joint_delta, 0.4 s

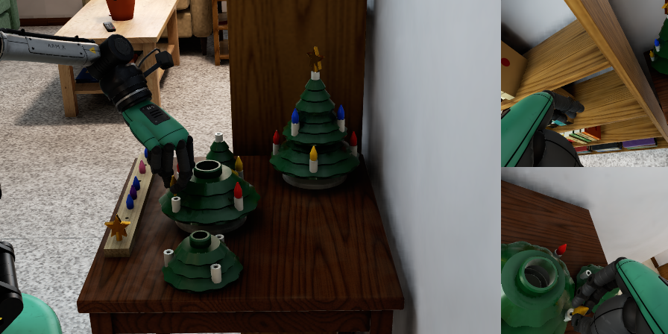R joints 53 95 -63 120 45 -73 99, 421 -485 94, 1 0 -100, 50 -87 1, 5, tips 15 36 124, 24 55 125, 6 56 126, -10 43 56, -22 42 52. L joints 109 11 -79 96 65 -98 80, 490 -84 323, 0 0 -100, -100 0 0, 96, tips 15 12 123, 21 -106 124, 4 -106 125, -13 -107 122, -28 -104 102. Torso joints 222. Camera 169 -1526 605, 31 85 -42, 93 -36 -3

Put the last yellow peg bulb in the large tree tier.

R490491492493485509511495t501508498i499496499m500495498r500499500l500500500
